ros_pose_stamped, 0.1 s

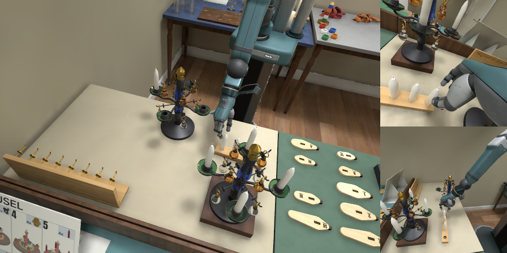R 634 84 120, 6 25 -97, 97 -23 0, 20, tips 15 23 124, 15 71 125, 6 44 74. Base. Camera 1245 190 785, -63 -26 -73, -45 89 8
pose: {position: {x: 0.6339, y: 0.0836, z: 0.1203}, orientation: {x: -0.778, y: -0.615, z: -0.104, w: 0.080}}
gripper: {position: 0.0199}
thumb: {thumb_x: 0.0152, thumb_y: 0.0225, thumb_z: 0.1243}
index: {index_x: 0.0153, index_y: 0.0711, index_z: 0.1255}
middle: {middle_x: 0.0062, middle_y: 0.0438, middle_z: 0.0739}
base: {forward: 0.0000, left: 0.0000, turn_left: 0.000}

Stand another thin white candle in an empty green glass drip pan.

pose: {position: {x: 0.6344, y: 0.0890, z: 0.0988}, orientation: {x: -0.773, y: -0.620, z: -0.103, w: 0.081}}
gripper: {position: 0.0200}
thumb: {thumb_x: 0.0153, thumb_y: 0.0224, thumb_z: 0.1243}
index: {index_x: 0.0152, index_y: 0.0716, index_z: 0.1255}
middle: {middle_x: 0.0066, middle_y: 0.0430, middle_z: 0.0740}
